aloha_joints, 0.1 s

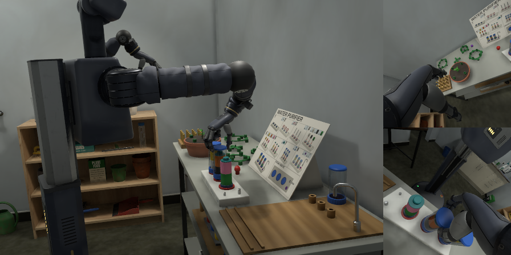R joints 94 25 -109 80 131 -89 -116, 466 -109 164, 0 0 -100, -96 27 0, 49, tips 15 15 124, 24 79 125, 6 79 125, -10 40 59, -21 40 53. L joints 93 89 -54 121 96 -89 23, 404 378 428, 0 0 -100, -98 18 0, 96, tips 15 12 123, 21 -106 124, 4 -106 125, -13 -107 122, -28 -104 102. Torso joints 714. Base. Camera -261 -1140 502, 50 85 -20, 86 -51 -5
[1.624, 1.555, -0.937, 2.103, 1.677, -1.561, 0.403, 1.00, 0.015, 0.012, 0.123, 0.021, -0.106, 0.124, 0.004, -0.106, 0.125, -0.013, -0.107, 0.122, -0.028, -0.104, 0.102, 1.632, 0.441, -1.906, 1.396, 2.279, -1.547, -2.031, 0.51, 0.015, 0.015, 0.124, 0.024, 0.079, 0.125, 0.006, 0.079, 0.125, -0.010, 0.040, 0.059, -0.021, 0.040, 0.053, 0.714, 0.000, 0.000, 0.000]

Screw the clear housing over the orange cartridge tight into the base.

[1.622, 1.557, -0.939, 2.103, 1.676, -1.558, 0.401, 1.00, 0.015, 0.012, 0.123, 0.021, -0.106, 0.124, 0.004, -0.106, 0.125, -0.013, -0.107, 0.122, -0.028, -0.104, 0.102, 1.641, 0.581, -1.914, 1.518, 2.326, -1.287, -1.692, 0.36, 0.016, 0.033, 0.121, 0.023, 0.071, 0.124, 0.006, 0.070, 0.123, -0.010, 0.041, 0.057, -0.021, 0.041, 0.052, 0.714, 0.000, 0.000, 0.000]
